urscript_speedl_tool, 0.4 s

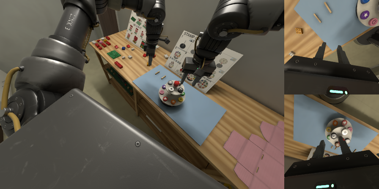R 226 353 309, 0 100 0, -97 0 23, 45. L 56 404 540, 0 100 0, -18 0 -98, 37. Camera 596, 0 83 56, 100 0 0

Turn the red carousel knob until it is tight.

speedl(in_tool([0.111, -0.105, -0.013, 0.00, 0.00, 0.00]), a=5) # right
rq_move(151) # right
speedl(in_tool([0.000, 0.000, 0.000, 0.00, 0.00, 0.00]), a=5) # left
rq_move(169) # left
